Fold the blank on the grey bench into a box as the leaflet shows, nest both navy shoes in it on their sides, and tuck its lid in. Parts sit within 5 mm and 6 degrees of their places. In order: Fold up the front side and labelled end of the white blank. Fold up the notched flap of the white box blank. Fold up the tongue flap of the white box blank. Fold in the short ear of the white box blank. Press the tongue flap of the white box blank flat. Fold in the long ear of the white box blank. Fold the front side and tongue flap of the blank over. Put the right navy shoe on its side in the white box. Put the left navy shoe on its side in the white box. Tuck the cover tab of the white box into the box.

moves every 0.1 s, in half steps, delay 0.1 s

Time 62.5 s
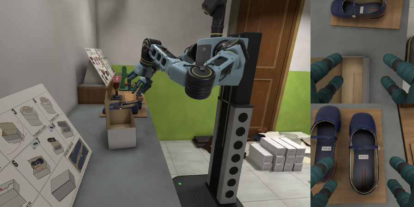C516 R469567552446584495491500600075t519454631i519545631m481546631r481454631e533527623 L478545482468589533594525522056t519536631i519464631m481464631r481536631e538525407

R502592505
R504588506
R505576504
R504560501
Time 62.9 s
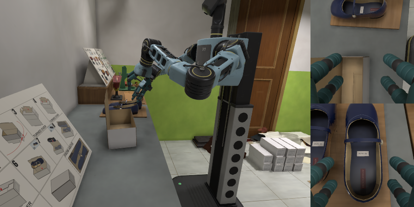C516 R469579553446584495491500600075t519454631i519545631m481546631r481454631e534529623 L477546482468589533594525522056t519536631i519464631m481464631r481536631e538525407

R504540501
hold
hold
Rt500506500i500495500m500494500r500506500
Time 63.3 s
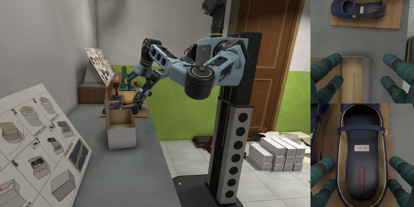C516 R469587553446584495491500600075t519454631i519545631m481546631r481454631e536532623 L477546482468589533594525522056t519536631i519464631m481464631r481536631e538525407

Rt500513500i500489500m500488500r500512500
Rt500512500i500489500m500488500r500512500
Rt500508500i500489499m500488500r500512500
Rt500498500i500501500m500488500r500512500
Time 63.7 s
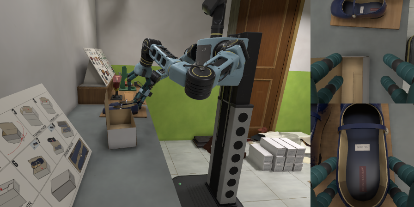C516 R470587553446584495490500600061t519462631i519540632m481537631r481463631e536532623 L477546482468589533594525522056t519536631i519464631m481464631r481536631e538525407

Rt500501500i500500499m500499500r500505500
Rt500508499i500490499m500491498r500509498
Rt500515498i500479497m500481496r500518496
Rt500519497i500472495m500472493r500525493
Rm500473493
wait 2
